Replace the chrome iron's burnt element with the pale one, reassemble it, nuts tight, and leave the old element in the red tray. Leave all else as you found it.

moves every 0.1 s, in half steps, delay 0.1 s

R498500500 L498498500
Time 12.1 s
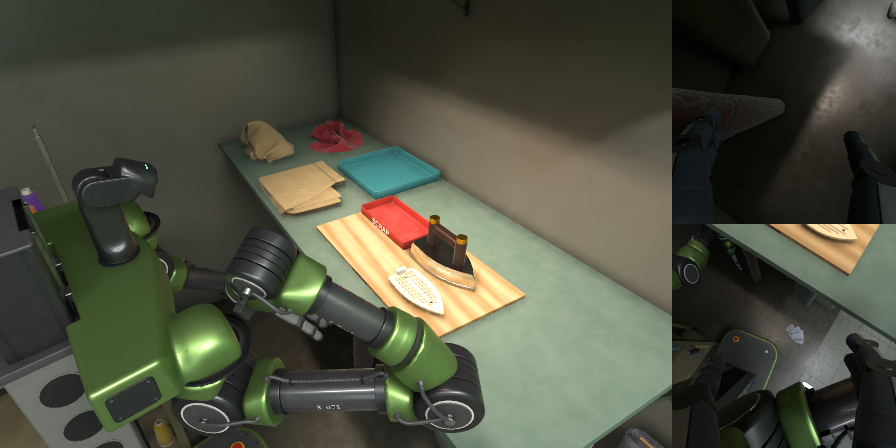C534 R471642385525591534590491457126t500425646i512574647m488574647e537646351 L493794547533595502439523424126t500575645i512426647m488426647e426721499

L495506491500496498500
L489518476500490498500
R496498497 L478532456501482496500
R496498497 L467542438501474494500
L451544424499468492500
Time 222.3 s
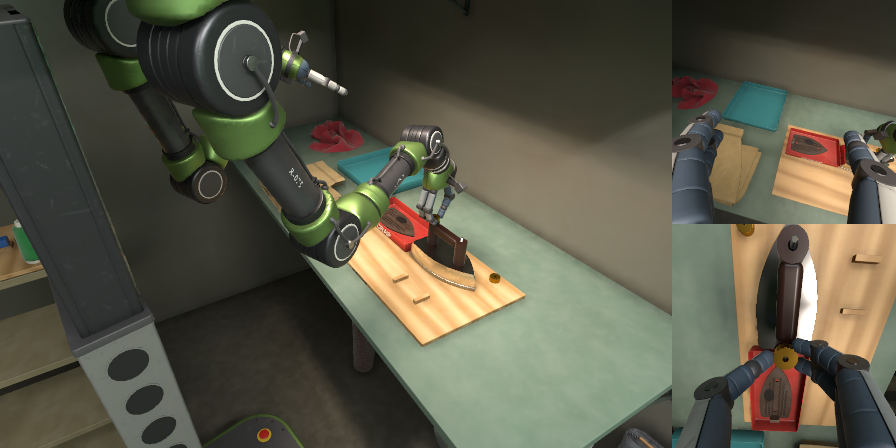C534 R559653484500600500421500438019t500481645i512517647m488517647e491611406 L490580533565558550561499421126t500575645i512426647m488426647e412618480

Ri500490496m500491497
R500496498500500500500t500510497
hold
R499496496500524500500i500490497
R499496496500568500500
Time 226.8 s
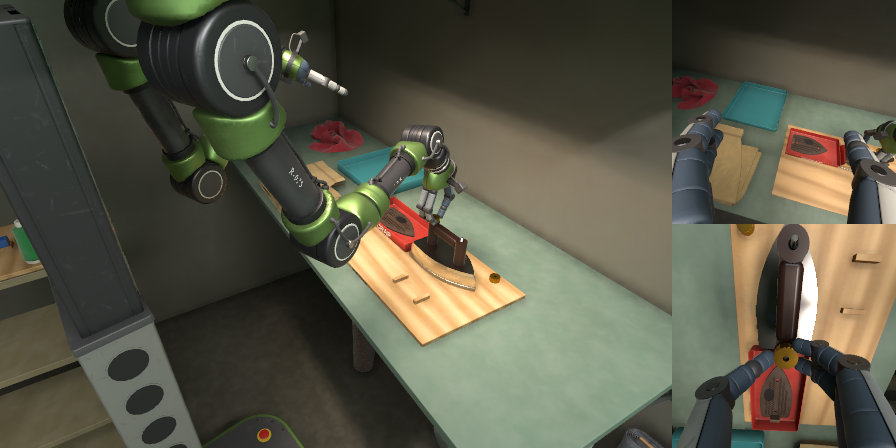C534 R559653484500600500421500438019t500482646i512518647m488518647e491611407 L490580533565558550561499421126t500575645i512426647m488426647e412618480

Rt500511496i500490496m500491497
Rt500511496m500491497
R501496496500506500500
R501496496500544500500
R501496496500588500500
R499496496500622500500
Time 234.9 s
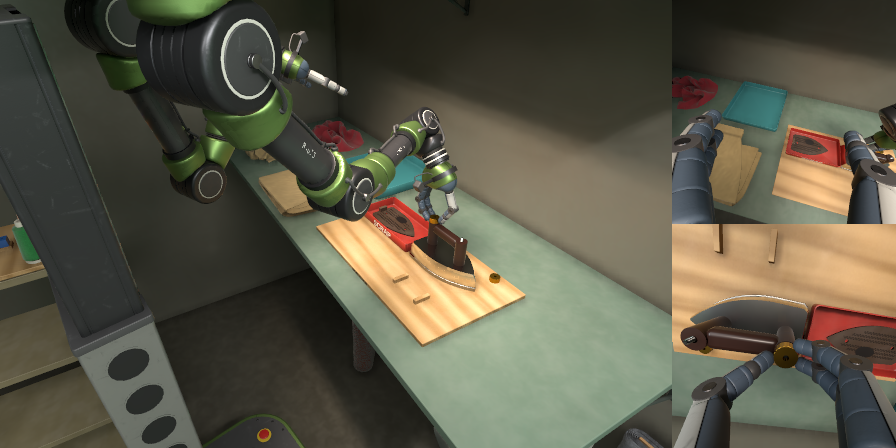C534 R559653484500600500427500568022t500480645i512519646m488519647e499599424 L490580533565558550561499421126t500575645i512426647m488426647e412619480

R500498498500360498500m500502500
R500498498500360498500t500499500i500501500
R500498498500360498500t500503501i500496501m500494500
R500498500500360498500
R502496500503384496500i500495500
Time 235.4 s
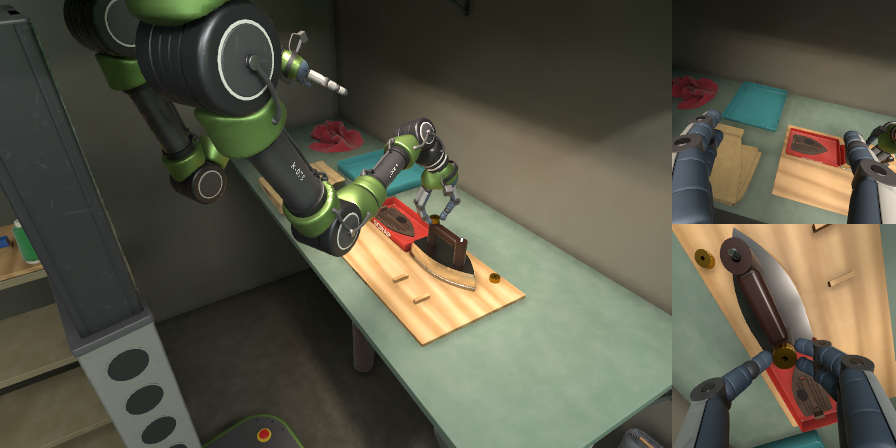C534 R559653484499600499404499474022t500480645i512519647m488519647e492609411 L490580533565558550561499421126t500575645i512426647m488426647e412618480

R502496500503428496500t500502499i500499499m500498499
R502498498502468498500t500506497i500495497m500495497
R501498496t500510495i500491496m500491495
Rt500510496i500490496m500490496
R501496496500500500500i500490497m500490497
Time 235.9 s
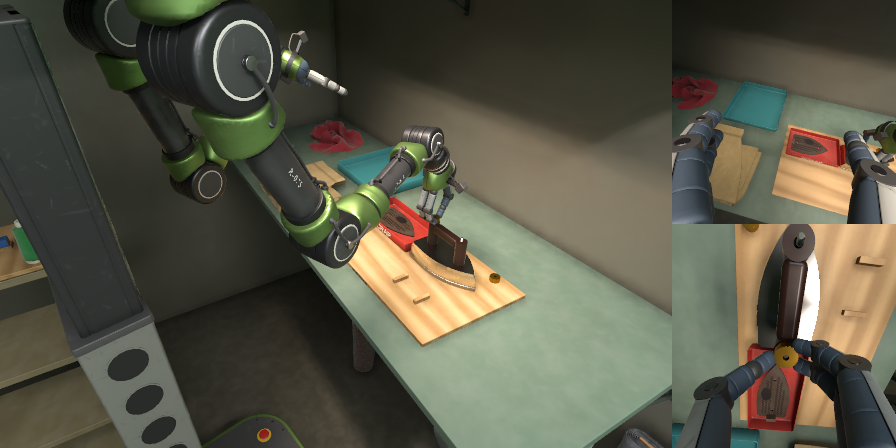C534 R559654484500600500423500436016t500483644i512517646m488516646e491612406 L490580533565558550561499421126t500575645i512426647m488426647e412618480

hold
R501496496500508500500
R501496494500546500500
R501498494500590500500
R501498494500624500500
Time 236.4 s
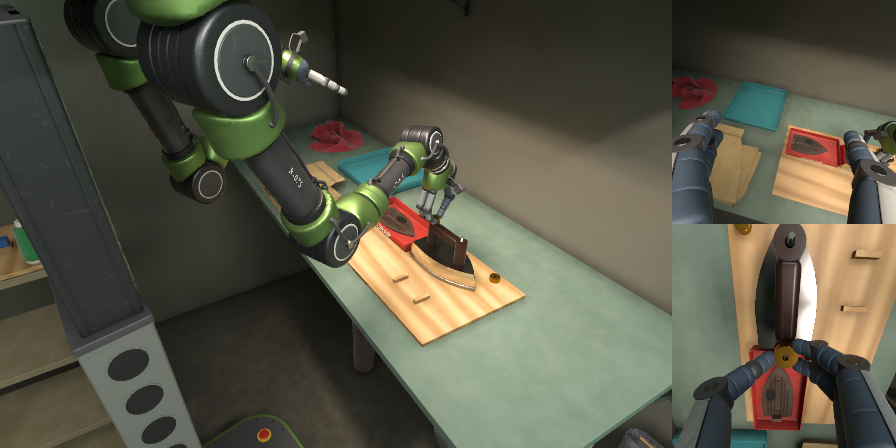C534 R559653484500600501415500447016t500483644i512516646m488515646e491611407 L490580533565558550561499421126t500575645i512426647m488426647e412618480

R501498494498638500500
R501496494498640500500
R501496494498642498500
R501496494500642498500
R499496494500634498500t500508498i500494498m500493498
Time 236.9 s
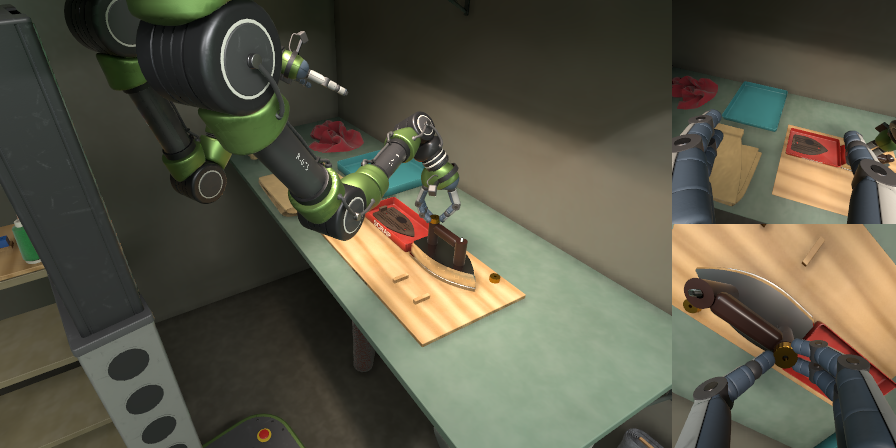C534 R559654484499600500409499542016t500483644i512516646m488515646e494605417 L490580533565558550561499421126t500575645i512426647m488426647e412618480

R499496494498596498500t500503499i500498499m500498499
R501496494498544500500t500499500i500501500m500501500
R501498496498474500500t500498500i500502500m500502500
R500498498500414500500t500496500i500502500m500502500
R498498498500378500500
